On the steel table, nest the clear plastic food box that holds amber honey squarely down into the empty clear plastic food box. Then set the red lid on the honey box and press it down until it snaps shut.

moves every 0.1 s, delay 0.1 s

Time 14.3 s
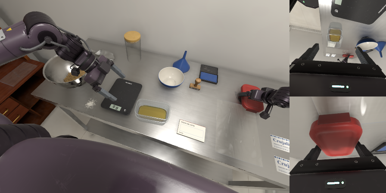C556 R649644348519582554406500534098e619585236 L476603331561578488519500598110e381547285

R500476499
R500483499
R500491499
hold
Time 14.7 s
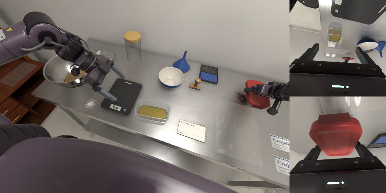C556 R649635348519582554406500534098e621583237 L476603331561578488519500598110e381547285

hold
hold
R494490498
R488480497
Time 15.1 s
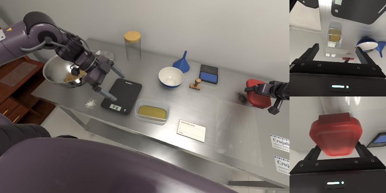C556 R649634348519582554406500534098e621582237 L476603331561578488519500598110e381547285

R479470495500498500500
R470466493501494500500
R460471492501489500500
R453481491501485500500e504497494
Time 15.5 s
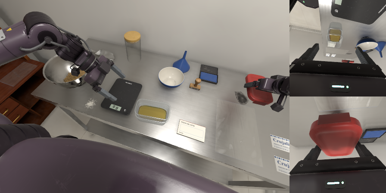C556 R638621346516581556404500528098e622581235 L476603331561578488519500598110e381547285

R450491491501482500500
R451497491501481500500
R452499491501481501500
R453499491502481501500
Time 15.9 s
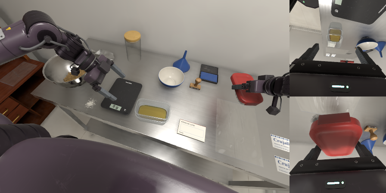C556 R617617343501581559400500502098e623580231 L476602331561578488519500598110e382547285

R452499491502481500500
R452499490502481500500
R452500490501481501500
R453500490501482501500
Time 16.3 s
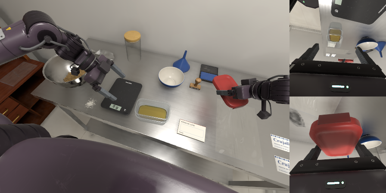C556 R596617339484579559404500473098e623582229 L476602331561578488519500598110e382547285

R452499490502482501500
R452499490502481501500 L500499499
R453499489501481501500e499498510
R453499489501481501500e499497512
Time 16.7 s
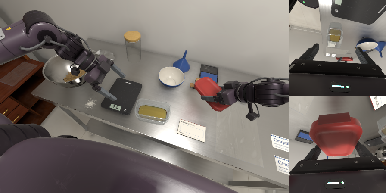C556 R575617335467578554415500447098e621585230 L476602331561578488519500598110e382547285

R454498489502481501500e496500515
R453499489501481501500e497498517
R453499489501482501500e495498520
R454499488501482502500
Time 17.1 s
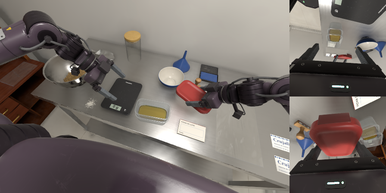C556 R554617331452576544433501425098e620584236 L476602331561578488519500598110e382547285

R454499488501481502500e491501523
R454499488501481501500e492497526
R454499488501482501500e487500528
R453500487501482502500e486499528
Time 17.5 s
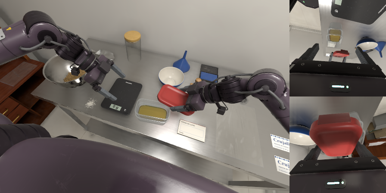C556 R534617326440575529457501410098e617583246 L476602331561578488519500598110e382547285

R455502488500485502500e487496526
R461503490500489501500e485499524
R471503491500492500500
R482502494500495500500
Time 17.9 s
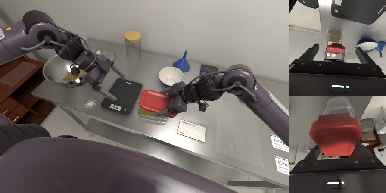C556 R515618321434574516477500403098e611583257 L476602331561578488519500598110e382547285

R492501496
hold
hold
R501499499
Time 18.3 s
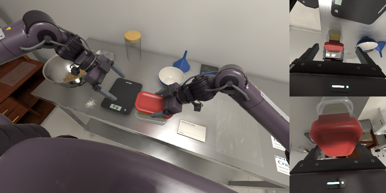C556 R512619320434574514479500402098e608584259 L477602331561578488519500598110e382547285

hold
R500499499
R500501498
R501506498
R502509498
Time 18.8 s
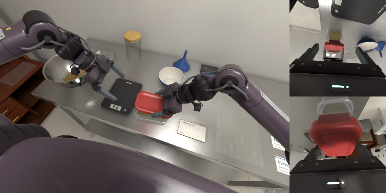C556 R512619320434574514479500402098e608584259 L477602331561578488519500598110e382547285

R501509498
R500506499
R498503499
R497502499
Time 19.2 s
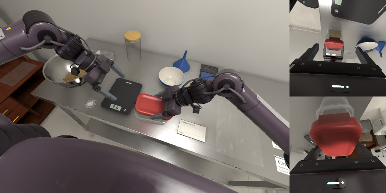C556 R512622320434574514479500402098e608585258 L476602331561578488519500598110e382547285

R497501499500500499500
R497501499500500498500
R498502500500500496500
R499503500499500495500
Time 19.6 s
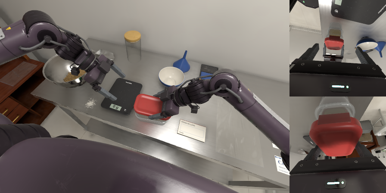C556 R510624320435575514479500402098e607586260 L476602331561578488519500598110e382547285

R499503499499500494500
R500504499499500494500
R500504499499500495500e496491511
R501505499499500496500e498490509
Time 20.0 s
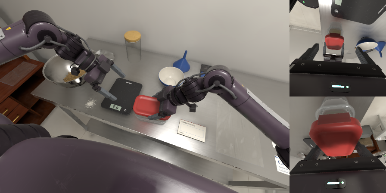C556 R510625321442580513480501402098e604584264 L476602331561578488519500598110e382547285

R501505498e500492505
R500504498e501496502
hold
R501500498
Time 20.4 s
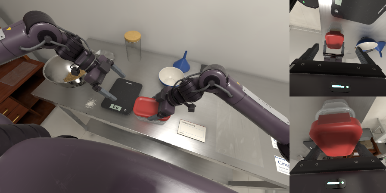C556 R510628321445582512480500402098e604581266 L477602331561578488519500598110e382547285

hold
hold
hold
R501500498500500500513
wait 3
R500500499
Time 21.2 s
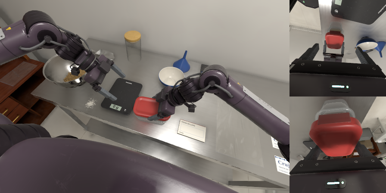C556 R510628321444582512480500402098e605581266 L477602331561578488519500598110e382547285

hold
hold
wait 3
R501498498
R500491499
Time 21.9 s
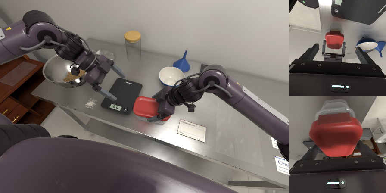C556 R510628321444582512480500402110e604581266 L477602331561578488519500598110e382547285

R499483499
R498482499
R499485499e502489505
R500491499e502492503
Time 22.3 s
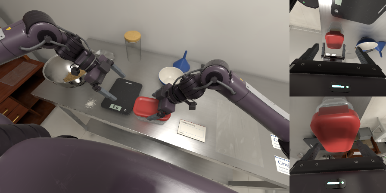C556 R509623321444582512480500402110e604579268 L477602331561578488519500598110e382547285

Re501496501
R500500498500500501500
R500500499500500501460
R501499499500500500460
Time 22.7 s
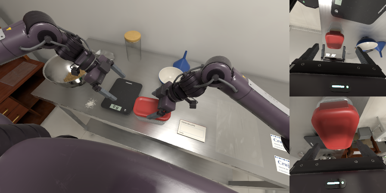C556 R509621321444582512479500402110e605577268 L477602331561578488519500598110e382547285

R501498499501500500460
hold
R500500498500500500500
R501500498500500500464
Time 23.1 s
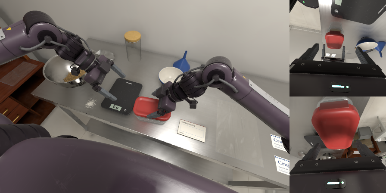C556 R509620321444582512480501402098e605577268 L477602331561578488519500598110e382547285

R501499499
hold
hold
hold
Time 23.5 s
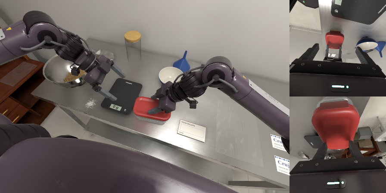C556 R509620321444582512480501402062e605577268 L477602331561578488519500598110e382547285

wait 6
R501499498
hold
hold
R501504498
R501508498499501500500
R501508498
R501506498500500500500
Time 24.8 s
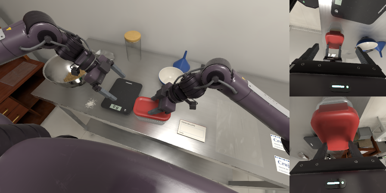C556 R509622321444582512479500402062e605578267 L477602331561578488519500598110e382547285

R501507498
R501510498
R501513498
R502514498
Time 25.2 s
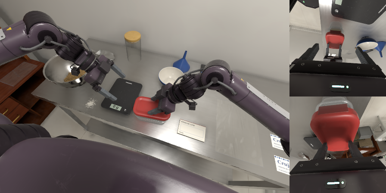C556 R509623321443581513479500402062e605579268 L477602332561578488519500598110e382547285

R501514498
R501515498
hold
hold
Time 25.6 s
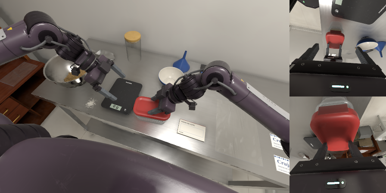C556 R509623322442581513479500402062e605579268 L476602332561578488519500598110e382547286

R501511498
R501508498499500498540
R501503498499500498540
R501498498499500498540
R501495498500500499540
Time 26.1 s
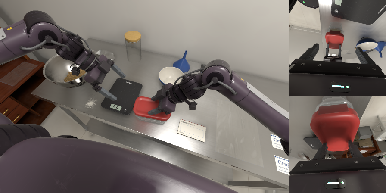C556 R509623321444582512479500402066e605579267 L477602332561578488519500598110e382547285

R501494498500500500534
R501495498
hold
hold
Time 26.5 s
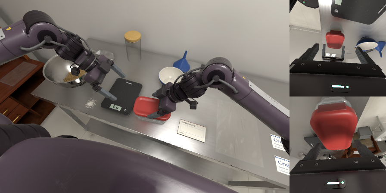C556 R509621321444582512479499402102e605578268 L477602331561578488519500598110e382547285

hold
hold
hold
hold
R501507498
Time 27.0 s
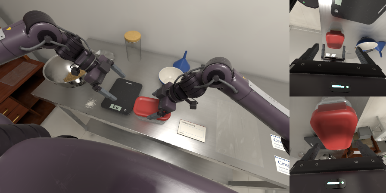C556 R509621321444582512479499402110e605578268 L477602331561578488519500598110e382547285

R502515498
R502517498
R502514498
R501508499
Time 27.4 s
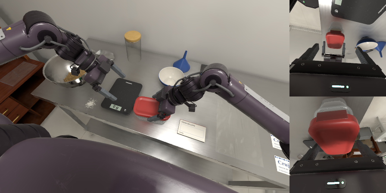C556 R510626320444582511479499402110e605580266 L477602331561578488519500598110e382547285

hold
hold
R501499498500500500482
hold
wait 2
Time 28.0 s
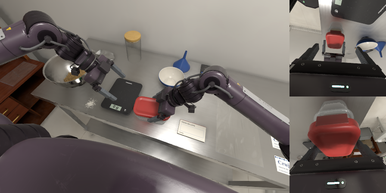C556 R510628320444582512479499402110e605581266 L477602331561578488519500598110e382547285

hold
hold
hold
hold
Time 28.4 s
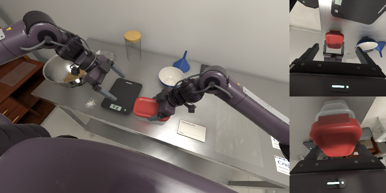C556 R510628320444582512479499402098e605581266 L477602331561578488519500598110e382547285

R500498499
R500496499
R500494499
R500494499501500500500
hold
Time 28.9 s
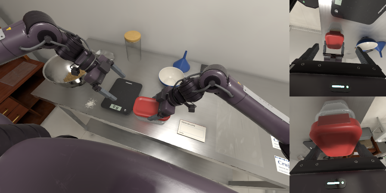C556 R510628320444582511479499402098e605580266 L477602331561578488519500598110e382547285

hold
R501497498
hold
R501498499
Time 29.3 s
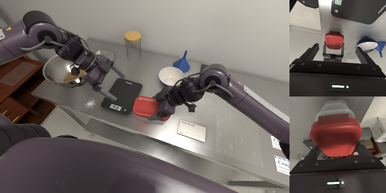C556 R510627320444582512479500402098e605580266 L477602331561578488519500598110e382547285

hold
hold
R501502498
R501506498500500500513
R501505499
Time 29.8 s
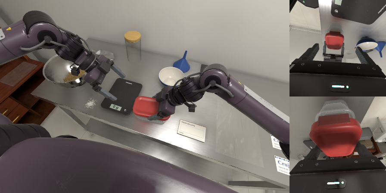C556 R510627320444582512479500402098e605580266 L477602331561578488519500598110e382547285

R500501499
hold
hold
hold
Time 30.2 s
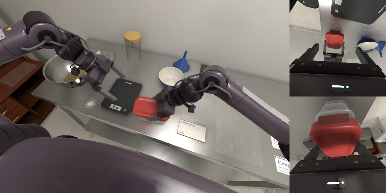C556 R510629321444582512479500402105e605581266 L476602331561578488519500598110e382547285

hold
hold
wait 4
R501498498
R503491498
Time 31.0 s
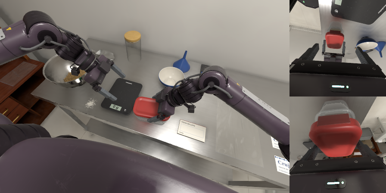C556 R510629320444582512479500402110e605581266 L477602331561578488519500598110e382547285

R506481498
R512470497e512477502
R518463495e518467500
R526463493e524461493
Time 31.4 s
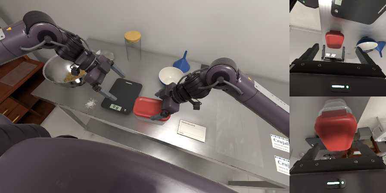C556 R514619320444582512479500402110e608576266 L477602331561578488519500598110e382547285

R531466491e526460486
R531470491e521468484
R527476493
R519483495
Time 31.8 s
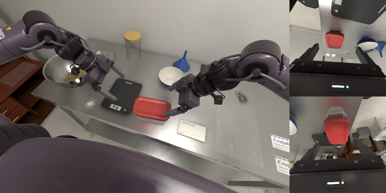C556 R524606317444582512479500402110e618560261 L477602331561578488519500598110e382547285

R512489496e506490493
R506494498
hold
hold
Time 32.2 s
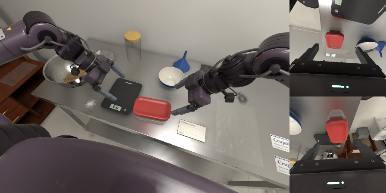C556 R530601316444582512479500402110e621556257 L476602331561578488519500598110e382547285

hold
hold
hold
hold
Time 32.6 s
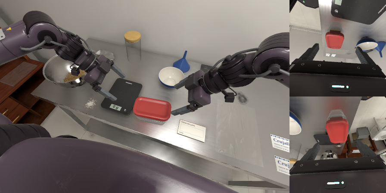C556 R530601316444582512479500402110e621556257 L476602331561578488519500598110e382547285

hold
hold
hold
hold
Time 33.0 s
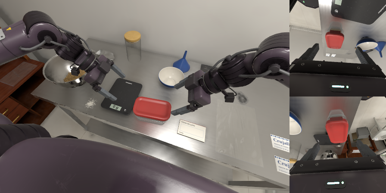C556 R530601316444582512479500402110e621556257 L476602331561578488519500598110e382547285

done
